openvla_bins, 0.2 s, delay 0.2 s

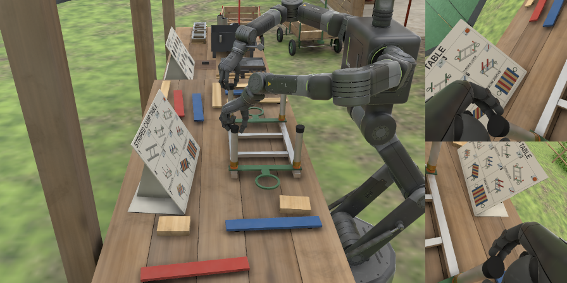R 78 -240 1823, 2 86 51, -74 35 -57, 33, tips 15 23 124, 24 71 125, 7 71 125, -10 41 65, -22 40 58. L 79 -48 1495, 1 86 50, 85 25 -46, 33, tips 15 -23 124, 24 -70 125, 6 -71 126, -9 -40 65, -21 -38 58. Base. Camera 1717, -1 -86 -51

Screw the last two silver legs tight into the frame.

128 129 129 127 73 95 88 128 128 128 128 128 128 128 128 128 128 128 128 129 128 129 127 128 128 126 71 96 88 128 128 128 128 128 128 128 128 128 128 128 128 128 128 128 128 128 128
